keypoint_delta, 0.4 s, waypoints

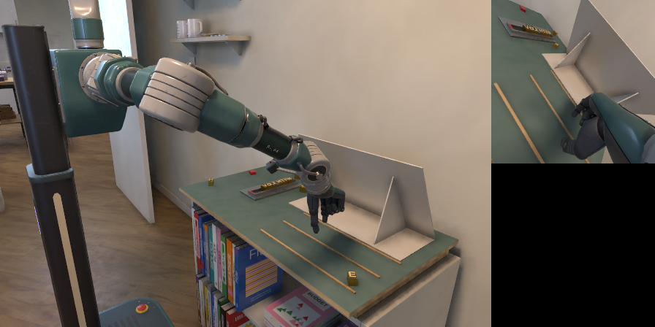R 191 424 768, 6 100 -3, 55 -1 84, 27, tips 15 18 124, 15 76 125, 6 44 74, -10 41 66, -21 39 60. Base. Camera 569, 0 32 95, 100 1 0

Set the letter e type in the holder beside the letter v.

R525519382550497492508497516t500500500i500500500m500500500l500500500 B500500500
